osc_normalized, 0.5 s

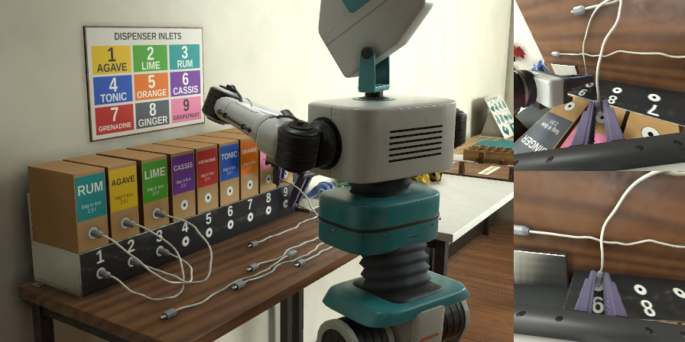R 642 -198 904, 37 20 -91, -34 94 7, 16. L 597 -103 1008, 56 -29 -78, -29 81 -51, 16. Base. Camera -1018 1056 1451, 81 -54 -21, -56 -83 -1

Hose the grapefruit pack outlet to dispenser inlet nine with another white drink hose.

[0.067, 0.027, 0.001, 0.000, 0.000, 0.000, 1.00, 0.000, 0.000, 0.000, 0.000, 0.000, 0.000, 1.00, 0.000, 0.000, 0.000]
